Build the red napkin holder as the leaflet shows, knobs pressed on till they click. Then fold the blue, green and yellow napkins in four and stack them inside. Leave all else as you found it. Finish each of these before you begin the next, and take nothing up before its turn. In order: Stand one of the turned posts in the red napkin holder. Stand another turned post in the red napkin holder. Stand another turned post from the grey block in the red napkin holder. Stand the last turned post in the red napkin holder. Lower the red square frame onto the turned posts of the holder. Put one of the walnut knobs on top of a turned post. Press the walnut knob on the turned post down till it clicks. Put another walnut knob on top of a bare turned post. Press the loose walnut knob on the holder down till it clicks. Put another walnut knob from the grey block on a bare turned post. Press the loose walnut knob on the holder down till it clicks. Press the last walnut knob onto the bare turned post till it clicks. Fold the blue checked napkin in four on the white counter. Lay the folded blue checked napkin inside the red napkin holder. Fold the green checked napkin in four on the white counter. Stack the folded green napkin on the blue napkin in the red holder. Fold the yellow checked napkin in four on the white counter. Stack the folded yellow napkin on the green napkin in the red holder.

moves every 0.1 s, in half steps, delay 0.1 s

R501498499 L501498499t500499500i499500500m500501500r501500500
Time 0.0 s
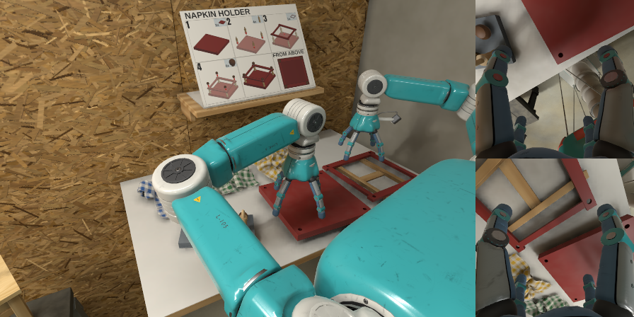C529 R594610463500600501420500440126t500427623i572500623m500572623r428500623e663569444 L532608398500600501580500560126t500573623i573500623m500427623r427500623e475570357

R499496499 L497498494500498500500t500491500i491500500m500509500r509500500
R492496500 L490496488500496500500t500488500i488500500m500512500r512500500e484492488
R482496502 L474496476500490500500t500489500i489500500m500511500r511500500e469478474
R472496504 L459496465500484500500t500491500i489500500m500511500r511500500e456478462
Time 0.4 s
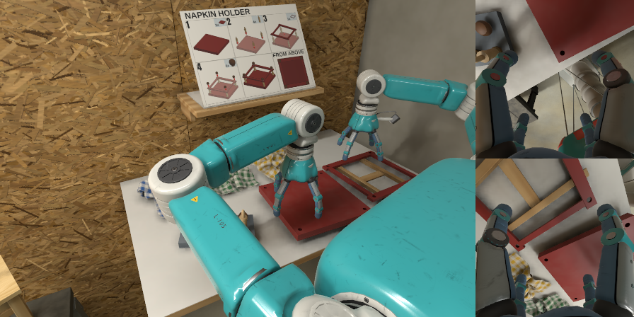C529 R592610464500600500420500440126t500427623i572500623m500572623r428500623e661569445 L530608395500600501578500563110t500562623i562500623m500438623r438500623e471567354

R465496506 L446496453500480500500t500494500i489500500m500511500r511500500
R458494507 L437494445500478500500t500495500i489500500m500511500r511500500
R454494506 L432494440500476500500t500495500i489500500m500511500r511500500
R454496506 L432496438499474501500t500494500i489500500m500511500r511500500
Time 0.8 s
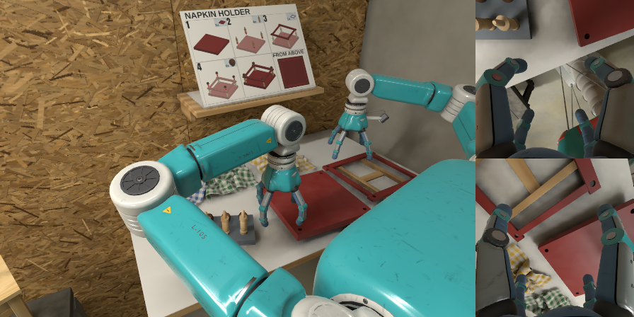C529 R583610465500600500420500440126t500427623i572500623m500572623r428500623e652571449 L516607384500600501566499575091t500555624i550500623m500450623r450500623e458566342

R454494509 L434494439497474500500t500493500i489500500m500511500r511500500
R454494509 L432494440499476499500t500492500i488500500m500512500r512500500
R454494509 L431496439500476500500t500491500i488500500m500512500r512500500
R454496506 L431496439499474501500t500491500i495500500m500505500r505500500
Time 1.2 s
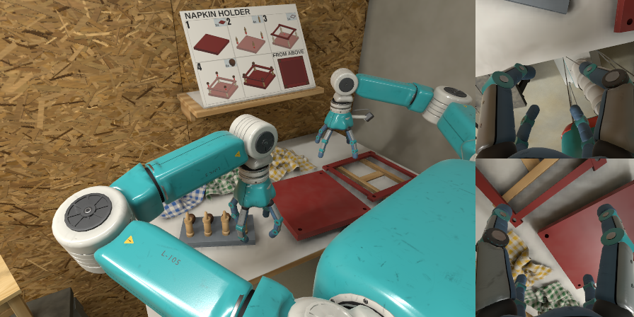C529 R573609467500600500420500440126t500427623i572500623m500572623r428500623e641573452 L501607371500600501551499586069t500546624i537500624m500463624r463500624e447567324

R455496507 L432494440499474501500t500489500i494500500m500506500r506500500
R454496509 L432494440500476500500t500488500
R452494508 L431496439500476500500t500494498i489500497m500511497r511500497
R454494506 L432496438499474501500t500481493i470500487m500530487r530500487
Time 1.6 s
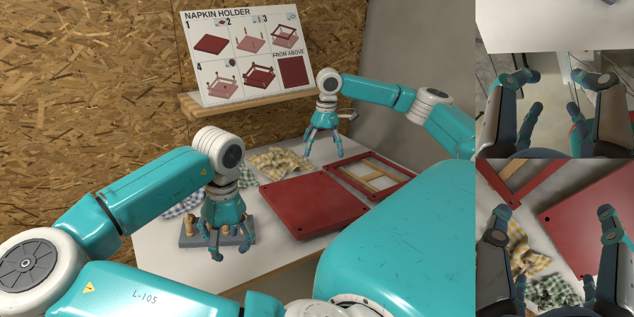C529 R564609469500600500420500440126t500427623i572500623m500572623r428500623e633573453 L488607360500600501536499593053t500534624i532500624m500468624r468500624e442566308

R458494507 L438494443499476501500t500493498i491500497m500509497r509500497
R463496507 L444494451500480500500t500483495i481500492m500519492r519500492
R473496505 L459496462499484499500t500507504i516500506m500484506r484500506
R482496502 L474496476500490500500
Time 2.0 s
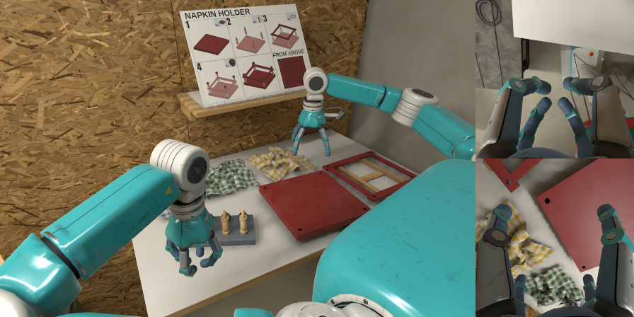C529 R554609471501600500420500440126t500427623i572500623m500572623r428500623e622573453 L474606348500600500518500598019t500520619i513500617m500487617r487500617e441565284

R492496500 L487496488499494501500
L495498493
R500498500 L500498497500500500500i504500501m500496501r496500501
hold
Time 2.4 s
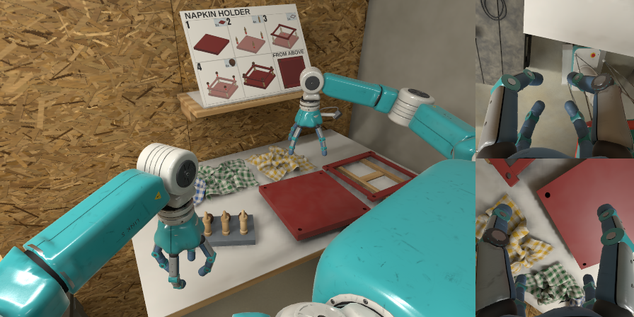C529 R553609471500600500420500440126t500427623i572500623m500572623r428500623e620573452 L472606346500600500516500599047t500531623i530500623m500470623r470500623e441565282

hold
hold
R503496497
R503494497 L501496499
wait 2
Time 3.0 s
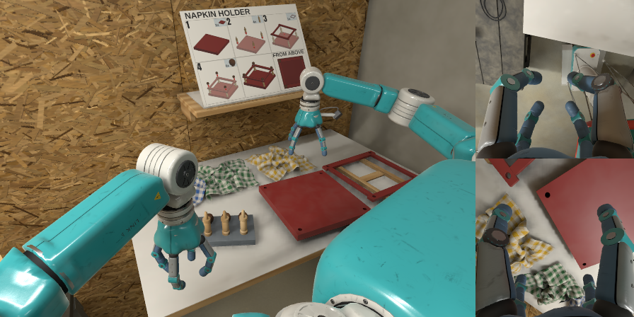C529 R553608471500600500420500440126t500427623i572500623m500572623r428500623e620573452 L472606346500600500516500599048t500531624i531500623m500469623r469500623e441564282

L501496499
B500500496
B500500487
B500500473
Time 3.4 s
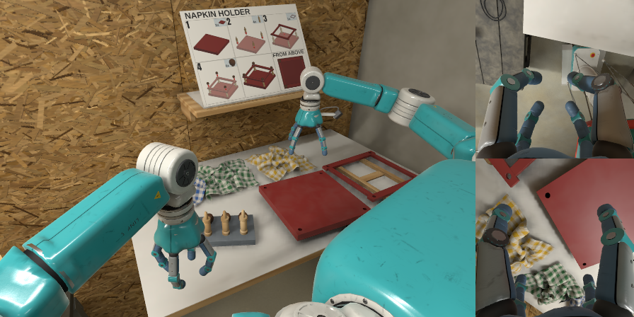C529 R554608471500600500420500441126t500427623i572500623m500572623r428500623e621573452 L472606347500600500516500599048t500531624i531500623m500469623r469500623e441564282

R504496498 L503496500 B500499460
B500498449
R501498501 B500496441
R503498500 L501500501 B500495433
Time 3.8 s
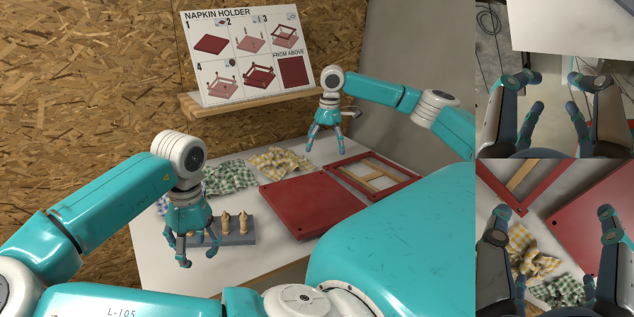C529 R575608473500600500412500453126t500427623i572500623m500572623r428500623e639573444 L475605362500600500531500595048t500531624i531500623m500469623r469500623e435564303

B500493429
B500490427
B500488428
B500485431
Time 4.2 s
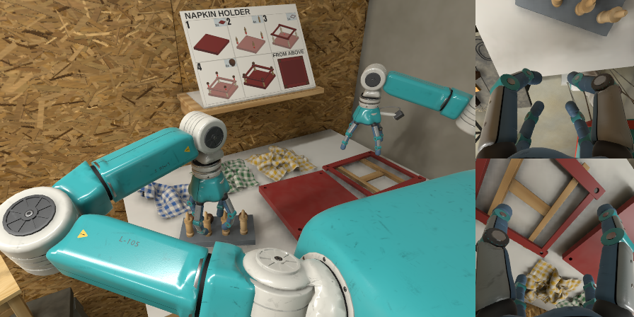C529 R602608470500600500404500471126t500427623i572500623m500572623r428500623e657573432 L483606381500600500549500587048t500531624i531500623m500469623r469500623e432565327

R500498500 L500498500 B500483436
B501480443
B501478451
B502476462
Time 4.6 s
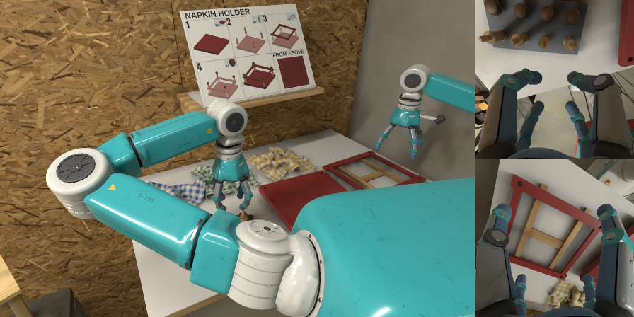C529 R628608463500600500401500490126t500427623i572500623m500572623r428500623e674573414 L494606397500600500564500577048t500531624i531500623m500469623r469500623e433565356

L498496496 B503475470
R500496497 B504473483
L500498500 B509472498
R496496499 B519472502
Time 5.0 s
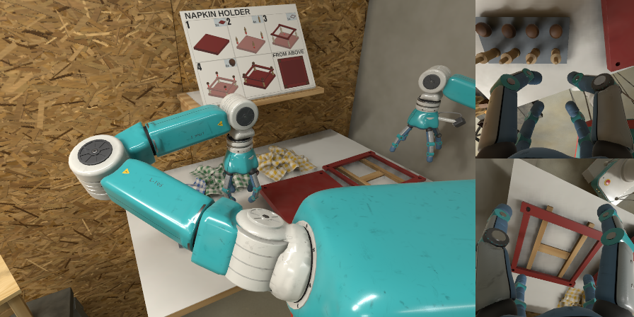C529 R639608458500600500400500499126t500427623i572500623m500572623r428500623e682573403 L499606405500600500571500570048t500531624i531500623m500469623r469500623e436564372

B529472516
R498502509499498501500 B528472521
L497500500 B517472521
hold
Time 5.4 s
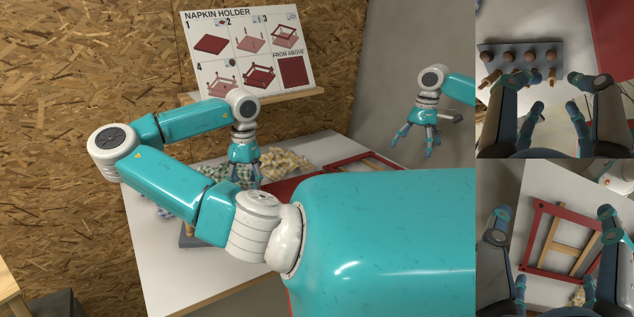C529 R639609469500600499400500498126t500427623i572500623m500572623r428500623e682573413 L500606416500600499571501571048t500531624i531500623m500469623r469500623e436565380

L498492485
hold
hold
hold
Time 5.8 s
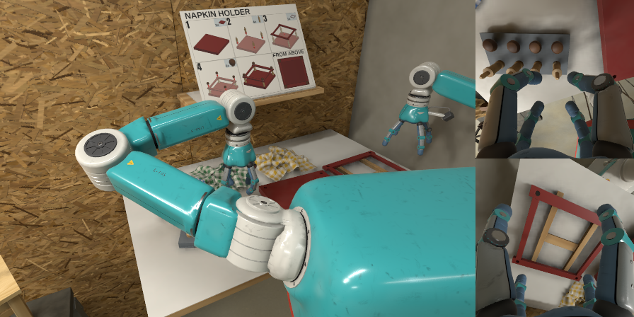C529 R635609470500600500400500495126t500427623i572500623m500572623r428500623e680573415 L498606412500600500569500573048t500531624i531500623m500469623r469500623e435564376

R500494492
hold
hold
hold
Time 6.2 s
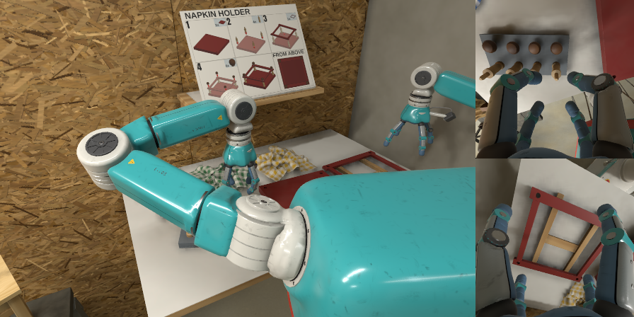C529 R636608469500600500400500496126t500427623i572500623m500572623r428500623e681573415 L498606412500600500569500572048t500531624i531500623m500469623r469500623e436564377

L500502494 B500500500
L500508492
L502516489
R494498503 L500526489
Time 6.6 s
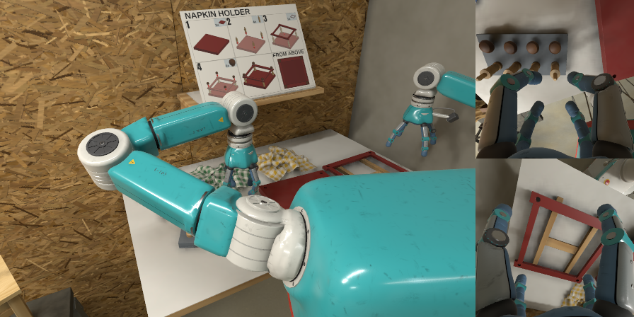C529 R637608467500600500400500496126t500427623i572500623m500572623r428500623e681573413 L498607411500600500570500572048t500531624i531500623m500469623r469500623e436565377

R493500505 L499538486
R497496497500498500500 L501540482
L502540483
R503496497500500500500 L501544493
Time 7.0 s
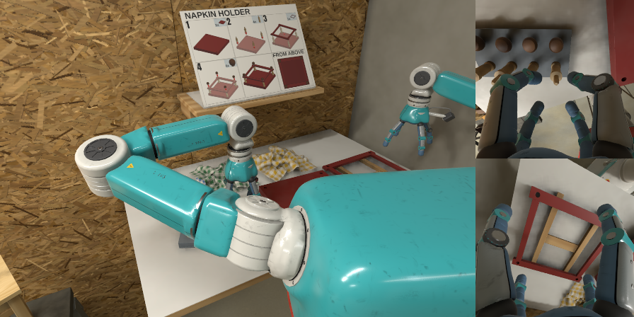C529 R635608469500600500400500495126t500427623i572500623m500572623r428500623e680573415 L498616408500600500569500572048t500531624i531500623m500469623r469500623e434567375

L503544500
R503498497 L501542499
L501542499
R503496497 L501542499
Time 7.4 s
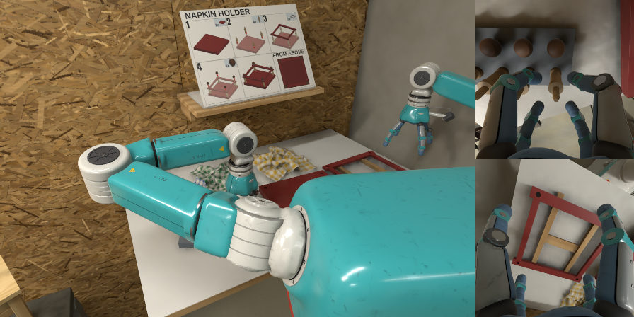C529 R635608469500600500400500495126t500427623i572500623m500572623r428500623e680573415 L498627408500600500569500572048t500531624i531500623m500469623r469500623e433573376

L501536499
R501498499500502500500 L500528497
L500518497
L501510499
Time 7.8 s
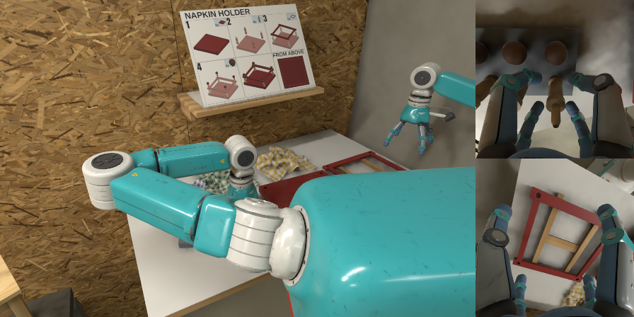C529 R636608469500600500400500496126t500427623i572500623m500572623r428500623e681573415 L498634408500600500569500572048t500531624i531500623m500469623r469500623e433577376

L500504500
hold
hold
hold
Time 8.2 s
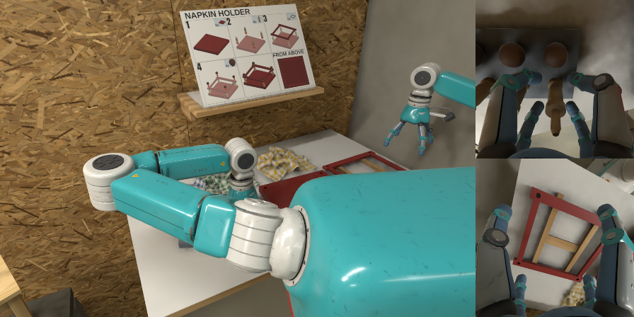C529 R636608469500600500400500496126t500427623i572500623m500572623r428500623e681573415 L498635408500600500569500572048t500531624i531500623m500469623r469500623e433577376

Lt500494500i495500500m500505500r505500500
hold
Lt500494500i495500500m500505500r505500500
Lt500494500i495500500m500506500r505500500
